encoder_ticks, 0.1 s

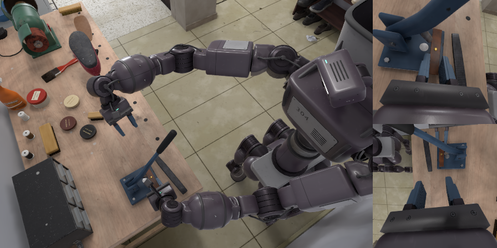R joints 77 59 -36 62 -72 102 -77, 734 -325 1118, -10 57 -81, 98 18 0, 44. L joints 66 -6 0 53 52 -78 115, 738 -144 930, 3 -83 -56, -100 -4 0, 22. Torso joints 205. Camera 734 148 1876, -22 -44 -87, -87 49 -3
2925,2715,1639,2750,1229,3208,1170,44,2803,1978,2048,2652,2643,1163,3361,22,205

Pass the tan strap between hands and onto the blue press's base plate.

2925,2716,1640,2751,1229,3208,1170,44,2815,1973,2049,2613,2647,1180,3339,0,205
